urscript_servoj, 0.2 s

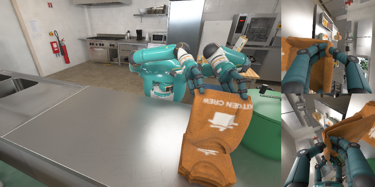R joints 141 22 -76 56 66 -60 -113, 676 184 345, 82 35 -45, -49 4 -87, 2, tips 0 -9 143, 12 11 145, -12 10 145. L joints 133 73 -78 90 -124 84 54, 689 309 348, 82 34 -46, 50 -4 87, 2, tips 0 9 143, 12 -10 146, -12 -10 145. Torso joints 407. Base. Camera 1146 86 576, -85 -23 -48, -26 97 -1
servoj([2.4685, 0.3836, -1.3250, 0.9861, 1.1511, -1.0515, -1.9802]) # right
rq_move(250) # right
set_thumb([0.000, -0.009, 0.143]) # right
set_index([0.012, 0.011, 0.145]) # right
set_middle([-0.012, 0.010, 0.145]) # right
servoj([2.3268, 1.2685, -1.3578, 1.5706, -2.1720, 1.4587, 0.9389]) # left
rq_move(251) # left
set_thumb([0.000, 0.009, 0.143]) # left
set_index([0.012, -0.010, 0.146]) # left
set_middle([-0.012, -0.010, 0.145]) # left
set_torso([0.407])
set_base([0.000, 0.000, 0.0000])

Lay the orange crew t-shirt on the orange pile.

servoj([2.4341, 0.3536, -1.3304, 0.8974, 1.1102, -0.9554, -2.0342]) # right
rq_move(255) # right
set_thumb([0.000, 0.008, 0.134]) # right
set_index([0.012, -0.002, 0.139]) # right
set_middle([-0.012, -0.004, 0.139]) # right
servoj([2.2941, 1.2187, -1.3658, 1.4871, -2.2334, 1.3938, 0.9493]) # left
rq_move(255) # left
set_thumb([0.000, -0.009, 0.134]) # left
set_index([0.012, 0.005, 0.138]) # left
set_middle([-0.012, 0.006, 0.138]) # left
